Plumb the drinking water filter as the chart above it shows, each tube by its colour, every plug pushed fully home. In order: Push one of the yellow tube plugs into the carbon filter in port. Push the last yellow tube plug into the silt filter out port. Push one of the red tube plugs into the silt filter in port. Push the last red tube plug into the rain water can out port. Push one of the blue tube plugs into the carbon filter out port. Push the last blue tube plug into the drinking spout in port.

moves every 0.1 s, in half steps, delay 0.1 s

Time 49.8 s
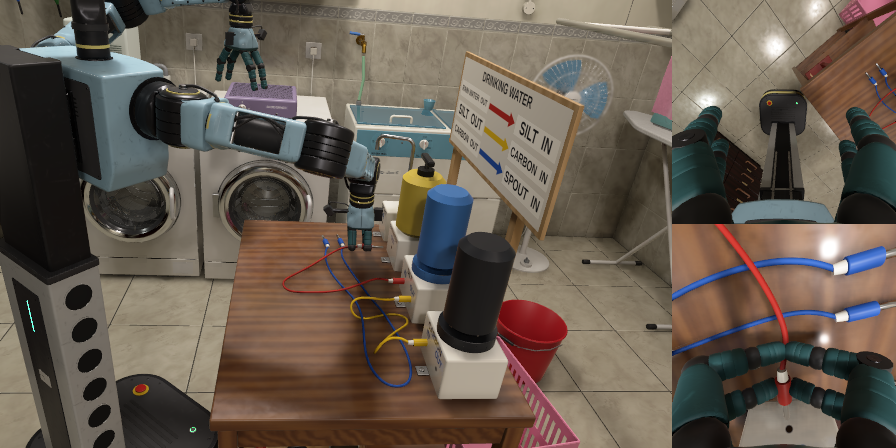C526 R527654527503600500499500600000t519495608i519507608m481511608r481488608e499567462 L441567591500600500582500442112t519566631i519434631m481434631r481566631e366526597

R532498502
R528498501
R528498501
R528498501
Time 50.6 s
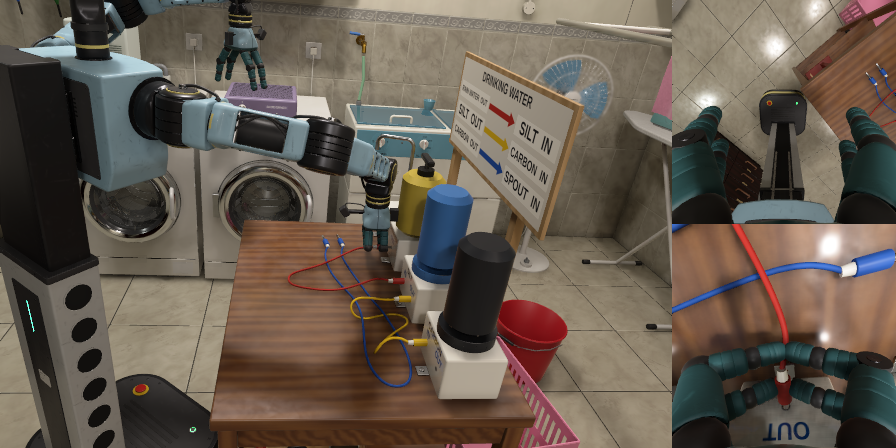C526 R536654528503600500498500600000t519495608i519507608m481511608r481488608e500568466 L441567591500600500582500442112t519566631i519434631m481434631r481566631e366526597

R528498501
hold
hold
hold
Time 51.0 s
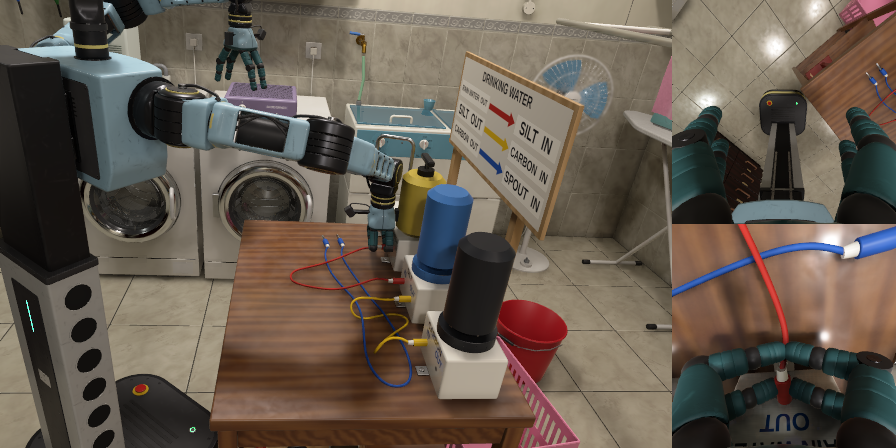C526 R539654528504600500499500600000t519495608i519507608m481511608r481488608e501568468 L441567591500600500582500442112t519566631i519434631m481434631r481566631e366526597

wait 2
R508498499
R506500501t500512489r500518484
R502500500t500506492i500487488m500487489r500513489
R500498500t500495498i500501497m500499497r500502497
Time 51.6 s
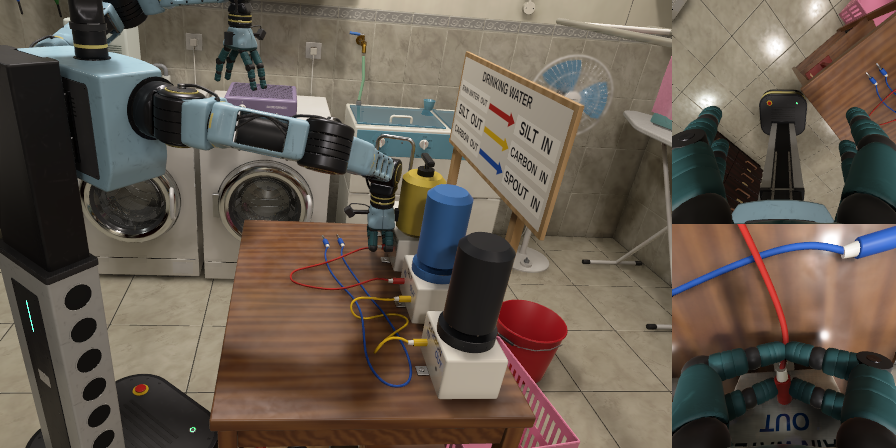C526 R539654528504600500499500600000t519495608i519507608m481511608r481488608e501568468 L441567591500600500582500442112t519566631i519434631m481434631r481566631e366526597

R500498498500500502500t500488500i500511500m500507501r500494501
Rt500486502i500514502m500509502r500493502
Rt500490502m500509502r500493502
Rt500496501i500505501r500496501
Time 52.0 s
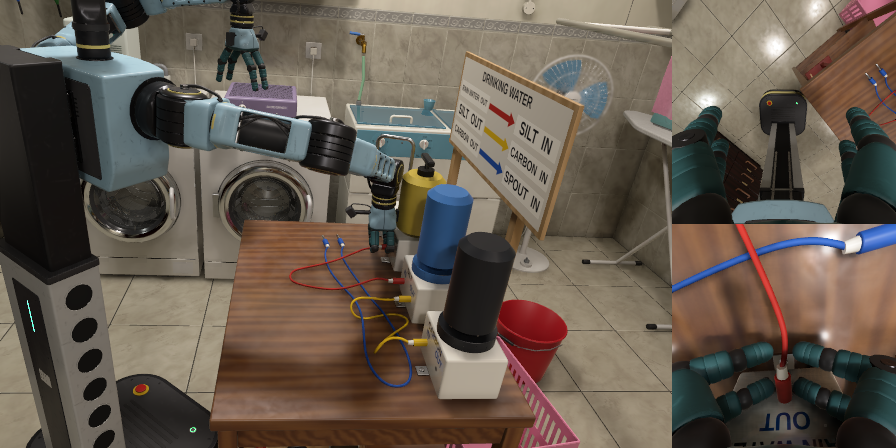C526 R540655528504600500499500600018t519482609i519517608m481517609r481482609e501568468 L442567591500600500582500442112t519566631i519434631m481434631r481566631e367526597

Rr500499500
Rm500501500
Rm500499500
Rm500498500
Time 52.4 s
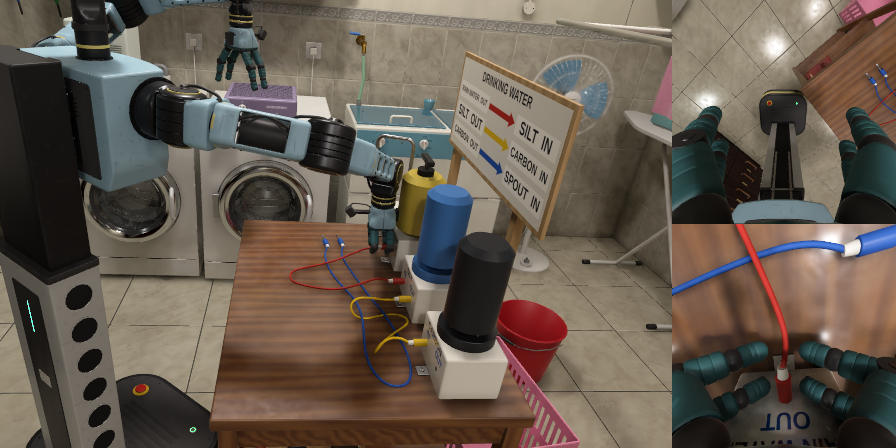C526 R539654528504600500499500600023t519480609i519519609m481521609r481480609e501568468 L441567591500600500582500442112t519566631i519434631m481434631r481566631e366526597

R490490499
R476476497
R450460494500490500500
R419452488500474500500
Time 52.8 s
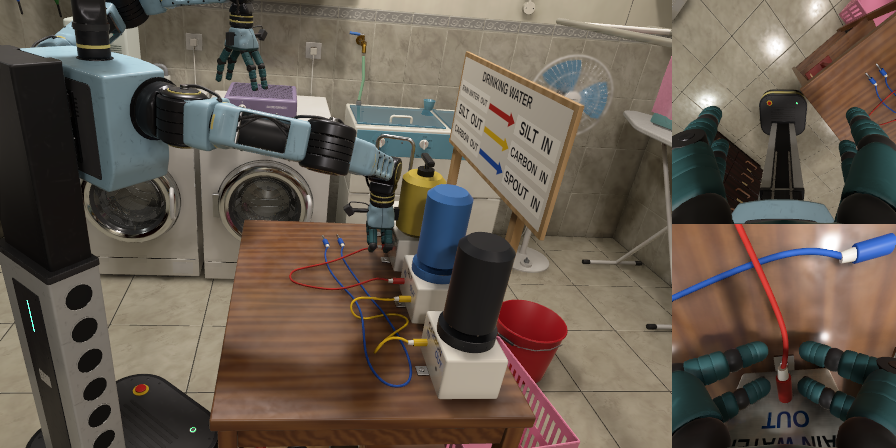C526 R538653528504600500498500600023t519480609i519519609m481520609r481480609e501568467 L442567591500600500582500442112t519566631i519434631m481434631r481566631e366526597

R399456488500448500500
R396466493500422502500
R407480503498402502500
R422492513498390504500
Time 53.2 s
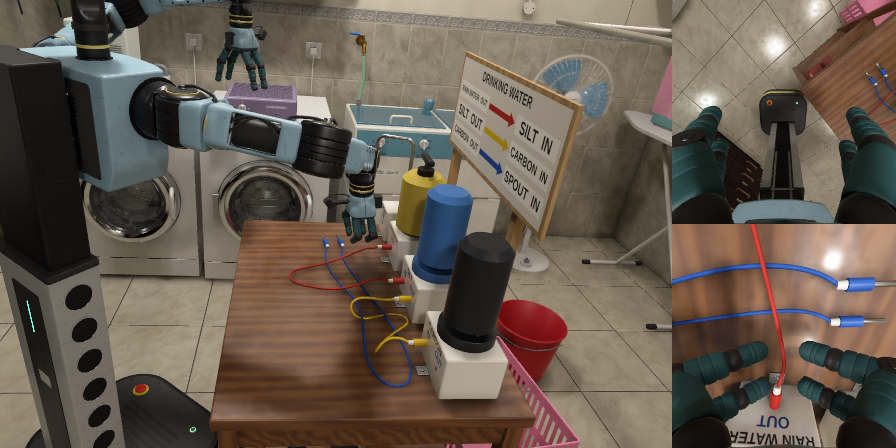C526 R523646526504600501470500596023t519480609i519519609m481520609r481480609e498566458 L441567591500600500582500442112t519566631i519434631m481434631r481566631e366526597

R435502520498386504500
R447506524498384504500
R454508527498384504500e511498529
R462512528498386502500
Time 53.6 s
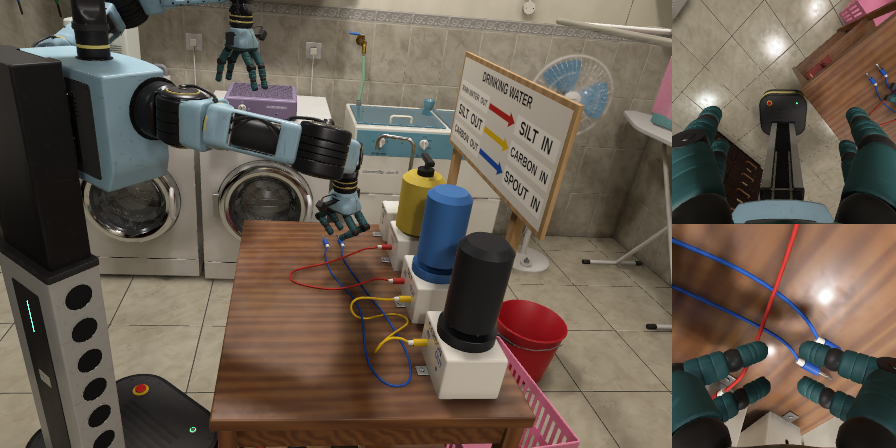C526 R514647530501600502421500561023t519480609i519519609m481520609r481480609e498566457 L441567591500600500582500442112t519566631i519434631m481434631r481566631e366526597

R468516528498388502500
R473520527498392500500
R477524525498406500500
R479528522498424500500
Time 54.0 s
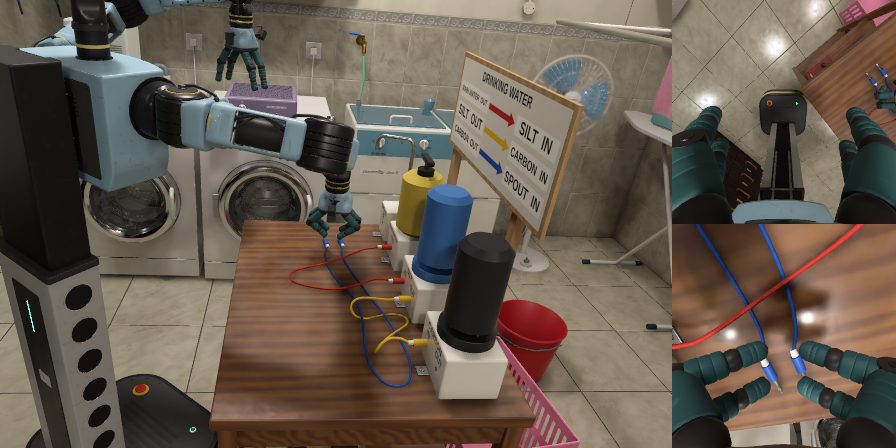C526 R509649534500600500400500505023t519480609i519519609m481520609r481480609e500566462 L441567591500600500582500442112t519566631i519434631m481434631r481566631e366526597

R484524514500448500500
R491516507500470500500
hold
hold
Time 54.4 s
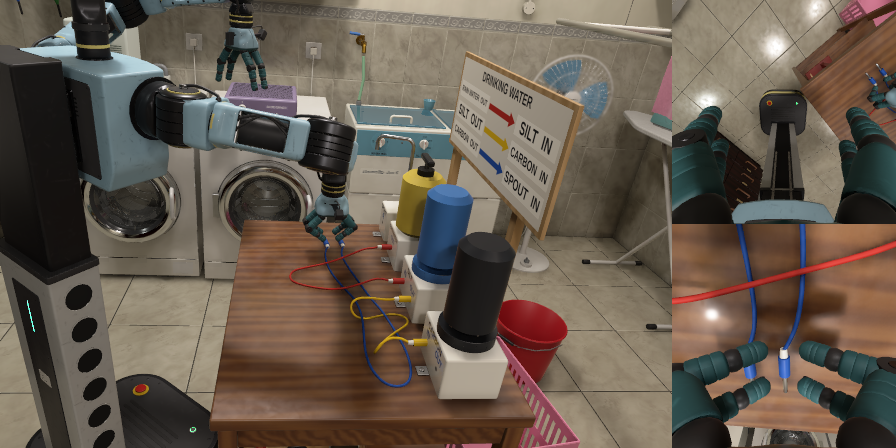C526 R507653536500600500403500477023t519480609i519519609m481520609r481480609e500567466 L441567591500600500582500442112t519566631i519434631m481434631r481566631e366526597

hold
hold
R496504502500512500500
R494510501500524500500
R492522501500534498500
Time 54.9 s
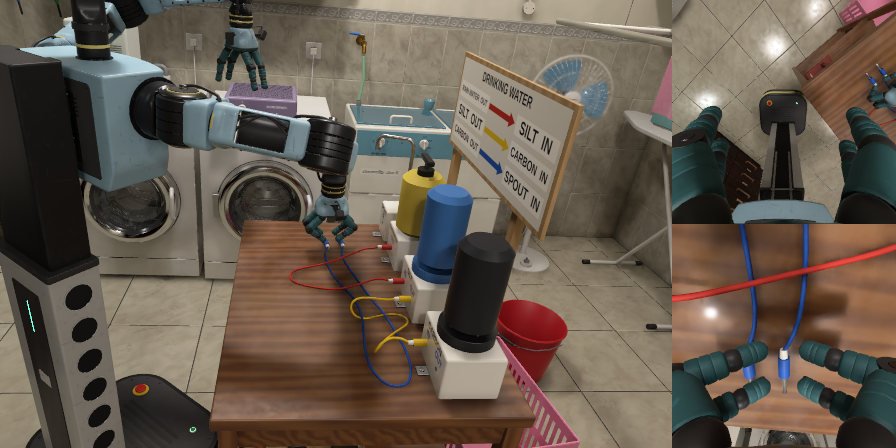C526 R507654537500600500403500477023t519480609i519519609m481520609r481480609e501567467 L441567591500600500582500442112t519566631i519434631m481434631r481566631e366526597

R492532501500536498500
R494544501500530500500e503508523
R494546501500520500500
R496534500
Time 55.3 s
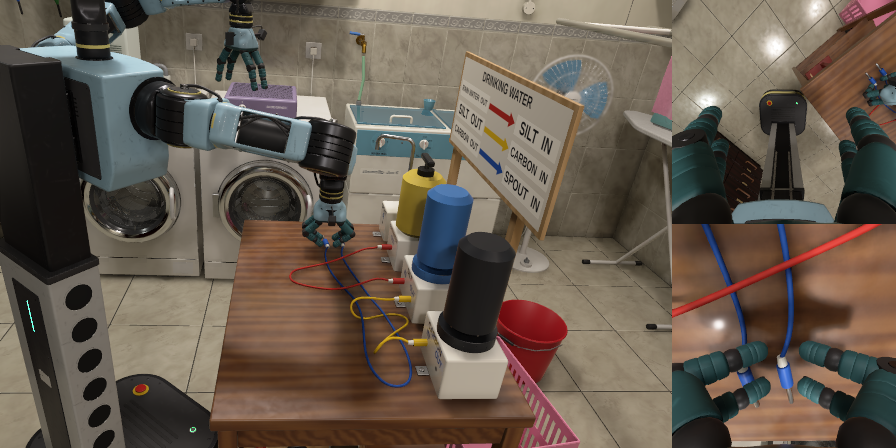C526 R506658537500600500400500494023t519480609i519519609m481520609r481480609e501569469 L441567591500600500582500442112t519566631i519434631m481434631r481566631e366526597

R496518500
hold
R498506498t500505500i500495500m500495500r500505500
hold
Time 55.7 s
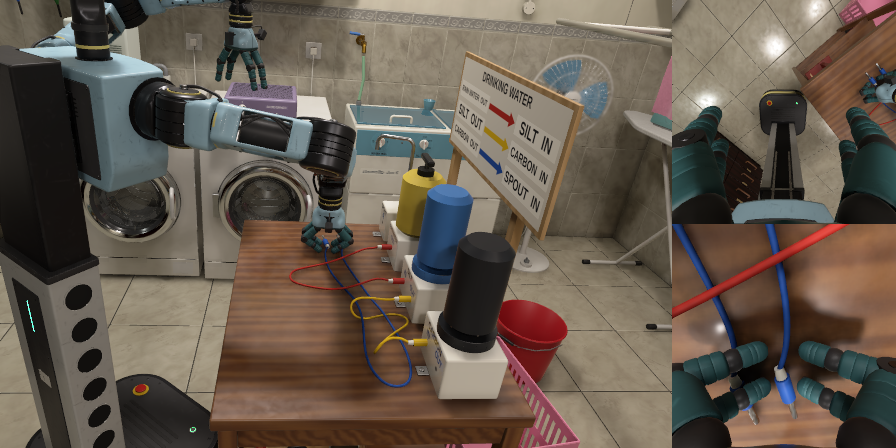C526 R506662537500600500400500499023t519480609i519519609m481519609r481481609e501569470 L441567591500600500582500442112t519566631i519434631m481434631r481566631e366526597

Rt500505500
Rt500504501i500496501m500496501r500504501
Rt500504501i500496501m500496501r500504501
Rt500504501i500496501m500501501r500499501
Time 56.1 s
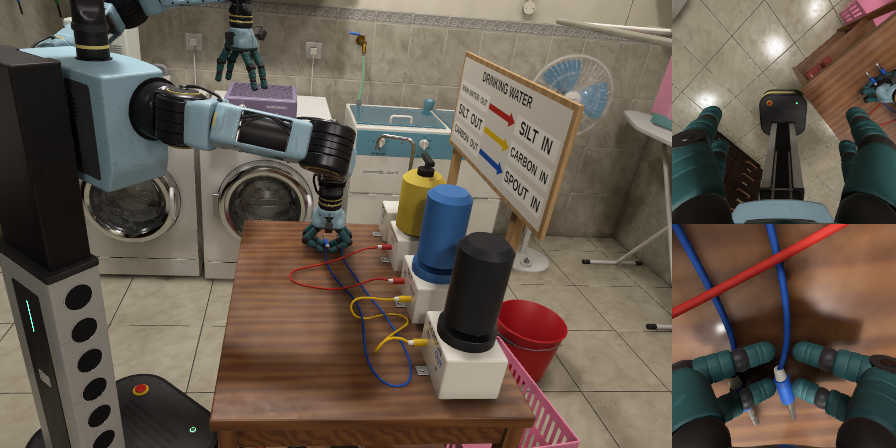C526 R506662537500600500400500499011t519487608i519514608m481514608r481486608e501569471 L441567591500600500582500442112t519566631i519434631m481434631r481566631e366526597

Rt500505501i500496501
Rt500505500i500495500
Rt500505501
Rt500502498i500497498m500496498r500504498
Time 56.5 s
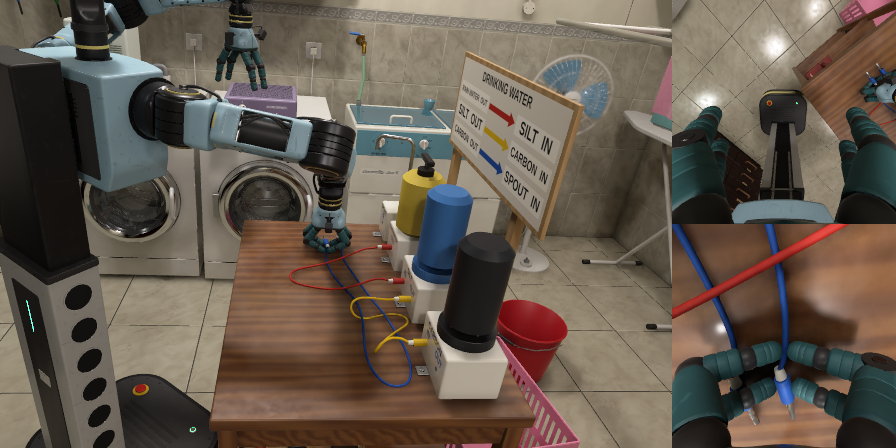C526 R506662537500600500400500499002t519492609i519510609m481514609r481485609e501569470 L441567591500600500582500442112t519566631i519434631m481434631r481566631e366527597

Rt500507494i500488491m500488492r500512492
Rt500511489i500482484m500481485r500518485
Rt500513489i500481483m500481484r500519484
Rt500512490i500482484m500482485r500518485
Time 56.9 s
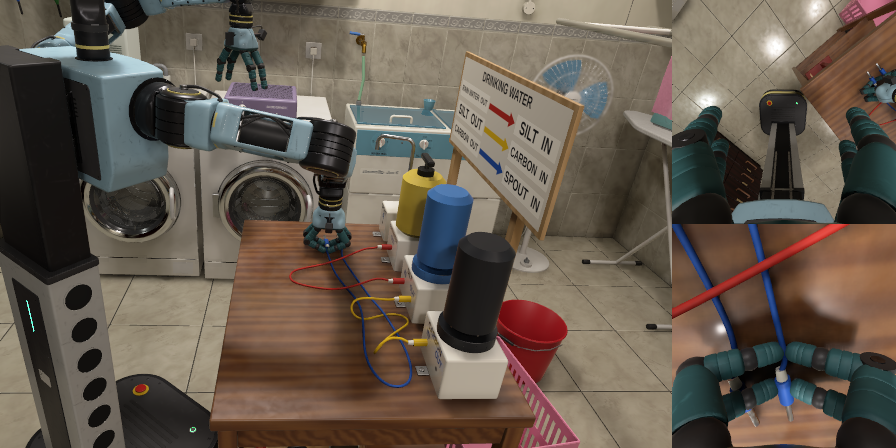C526 R506662537500600500400500499000t519493608i519508607m481512607r481488607e501570471 L441567591500600500582500442112t519566631i519434631m481434631r481566631e366527597

hold
hold
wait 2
R498502500500500500500
R498500498
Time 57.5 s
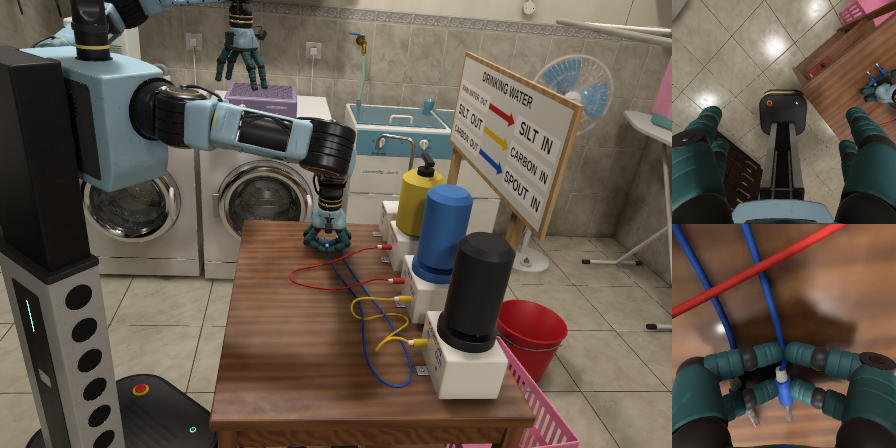C526 R506662537500600500400500499000t519493607i519508607m481511607r481488607e501569470 L441567591500600500582500442112t519566631i519434631m481434631r481566631e366526597

R499488494500502500500
R497470488500504500500
R498448466500514500500
R498432435500524500500
R500432399500538500500
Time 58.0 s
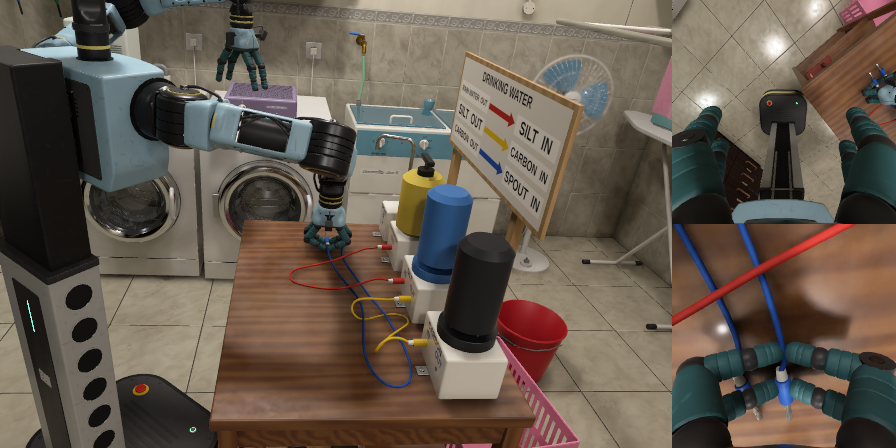C526 R506659535500600500400500502000t518493608i519508607m481511607r481488607e501568467 L442567591500600500582500442112t519566631i519434631m481434631r481566631e366526597

R503438371500548500500
R506448354500556500500
R507460344500560500500
R510470338498564500500
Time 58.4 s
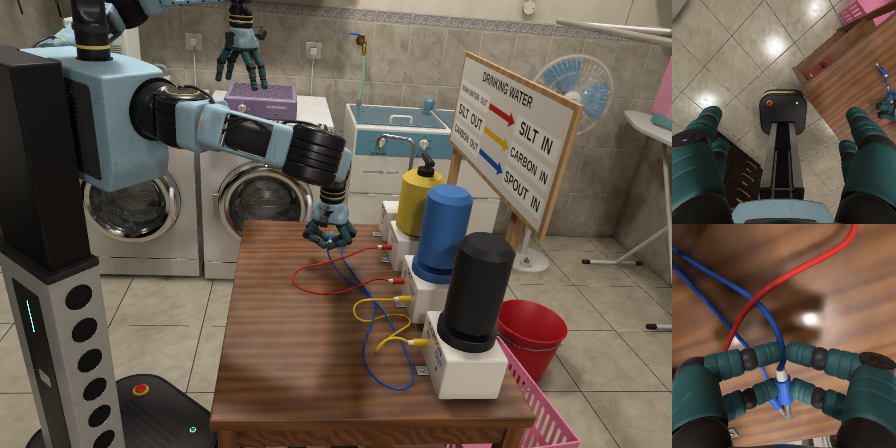C526 R507649518500600501403500524000t519493607i519508607m481511607r481488607e494566447 L441567591500600500582500442112t519566631i519434631m481434631r481566631e366526597

R512478334498564502500e390500380
R514484332498564502500
R516490333498564502500
R518496333498564500500
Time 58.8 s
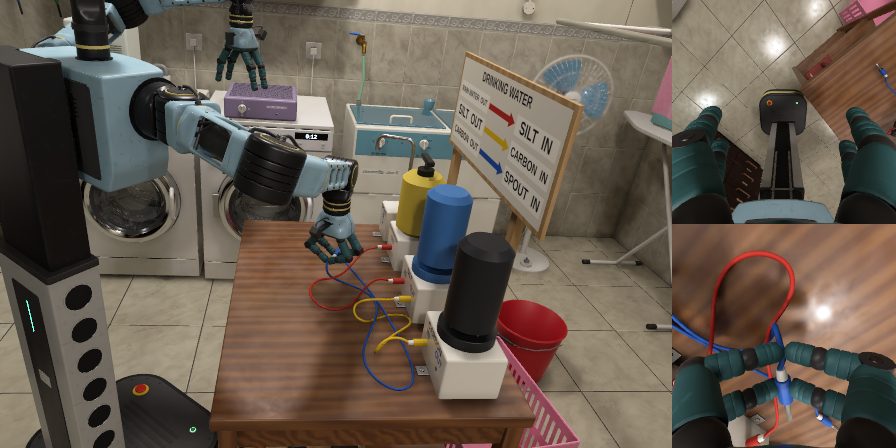C526 R510645493501600501417500555000t519493607i519508608m481511607r481488607e477566427 L441567591500600500582500442112t519566631i519434631m481434631r481566631e366526597

R522500333498566500500
R526504334498566500500e411494457
R530506336498564500500e425502469
R536510337498564500500e444504479
